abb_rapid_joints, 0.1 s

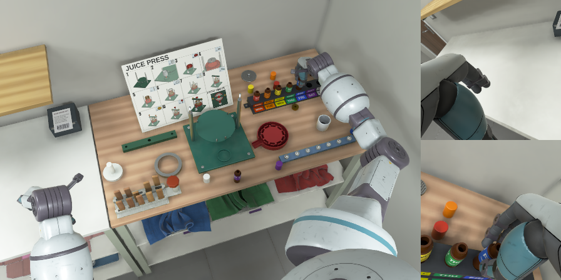R joints -23 58 49 70 42 -59 29, 281 -1049 84, 1 0 -100, 39 -92 0, 19, tips 23 38 153, 34 77 155, 9 78 154. L joints 69 13 -48 86 27 -94 45, 808 -34 291, 0 0 -100, -100 0 0, 119, tips 21 13 152, 30 -130 154, 6 -130 154. Torso joints 568. Base. Camera 157 163 1406, 23 -48 -84, -91 -41 -1
T_ROB_R: MoveAbsJ [-22.7,57.5,48.6,69.6,42.1,-59.0,29.1], vmax, fine, tool0;
T_ROB_R: g_MoveTo 18.7;
T_ROB_R: Set_thumb [22.6,38.0,153.1];
T_ROB_R: Set_index [33.9,76.6,154.8];
T_ROB_R: Set_middle [9.0,77.5,154.5];
T_ROB_L: MoveAbsJ [69.1,12.7,-48.1,85.6,26.7,-94.0,45.2], vmax, fine, tool0;
T_ROB_L: g_MoveTo 119.0;
T_ROB_L: Set_thumb [21.4,13.5,151.9];
T_ROB_L: Set_index [29.9,-129.6,153.6];
T_ROB_L: Set_middle [5.8,-130.2,154.5];
Set_torso [567.8];
Set_base [0.0,0.0,0.0];

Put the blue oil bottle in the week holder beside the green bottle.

T_ROB_R: MoveAbsJ [-21.7,57.0,47.0,68.4,41.7,-57.6,29.1], vmax, fine, tool0;
T_ROB_R: g_MoveTo 3.5;
T_ROB_R: Set_thumb [23.7,46.3,151.0];
T_ROB_R: Set_index [33.0,72.1,153.6];
T_ROB_R: Set_middle [8.9,73.5,153.1];
T_ROB_L: Set_thumb [21.3,13.5,151.9];
T_ROB_L: Set_index [30.0,-129.5,153.6];
T_ROB_L: Set_middle [5.8,-130.1,154.5];
Set_base [0.0,0.1,0.0];
